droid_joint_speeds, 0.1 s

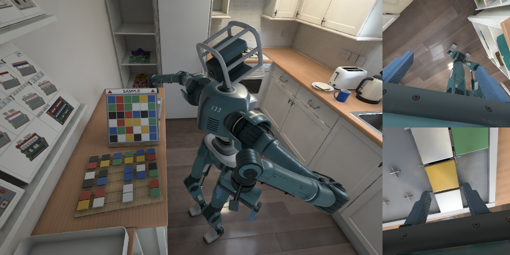R joints 126 114 -129 55 -100 78 -27, 125 -768 38, -2 -1 -100, -43 -90 1, 57. L joints 124 97 -96 128 -75 115 -125, 271 401 296, 0 0 -100, 34 -94 0, 110. Torso joints 470. Base. Camera 575 602 876, -41 -67 -62, -87 49 4

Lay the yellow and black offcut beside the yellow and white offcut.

[-0.19, -0.03, 0.26, 0.34, -0.04, 0.17, 0.30, 0.48, 0.00, -0.01, 0.00, 0.00, 0.00, 0.00, 0.00, 0.00, 0.000, 0.000, 0.000, 0.00]
